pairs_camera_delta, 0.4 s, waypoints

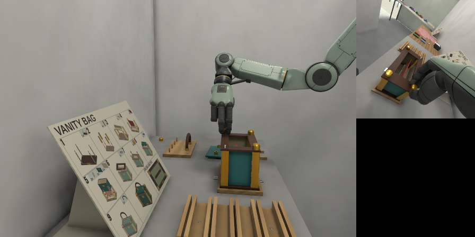R 171 36 989, 1 98 18, -24 18 -95, 13, tips 19 38 148, 31 70 150, 8 71 149, -13 49 76. Base. Camera 373, -1 -98 -18

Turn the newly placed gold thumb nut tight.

position x=+0 y=+0 z=+0 rotation rx=+0.7 ry=+34.7 rz=+6.3 grip=-13 thumb thumb_x=+1 thumb_y=+14 thumb_z=-3 index index_x=-1 index_y=-8 index_z=-3 middle middle_x=+0 middle_y=-5 middle_z=-2 ring ring_x=+0 ring_y=+1 ring_z=-5 | base forward=+0 left=+0 turn_left=+0.0
